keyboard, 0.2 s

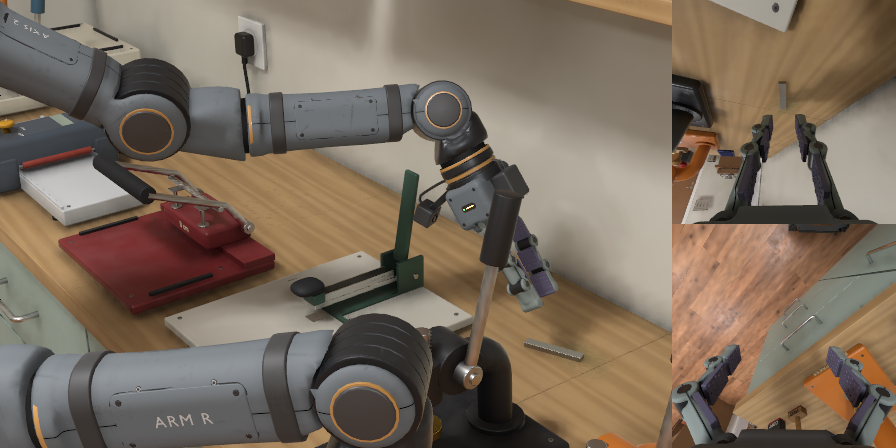R 10 602 582, 0 100 0, 19 0 98, 106. L 206 608 1132, 46 84 -30, 55 0 84, 30. Camera 685, -1 42 91, 100 3 0

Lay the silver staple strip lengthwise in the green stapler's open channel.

R> f10 L> f11
